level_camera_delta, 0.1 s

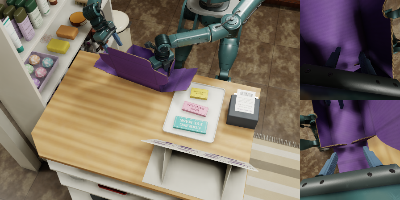R -211 1126 1093, 40 89 -22, -45 -1 -89, 69. L -2 1216 1020, -6 100 8, 83 0 56, 50. Base. Camera 2051, -4 82 58, 100 4 0

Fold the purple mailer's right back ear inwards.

R517501491511500520514 L500518500501501501500 B500500500
